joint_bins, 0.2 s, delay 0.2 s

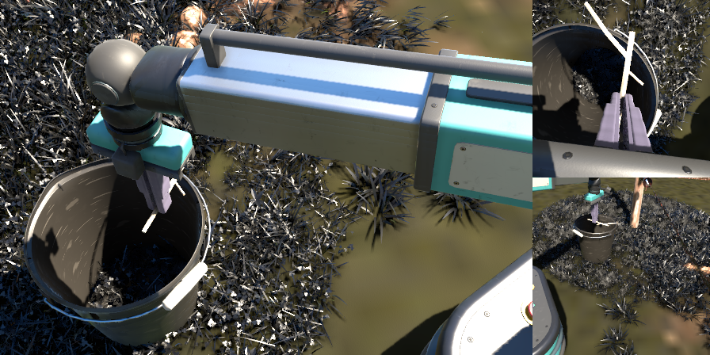R joints -35 81 216 0 -81 91, 648 410 324, 0 -1 -100, -83 -56 0, 6. Torso joints 187. Camera 182 540 1036, 47 -33 -82, -57 -82 0

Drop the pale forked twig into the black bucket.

123 119 145 128 137 133 0 128
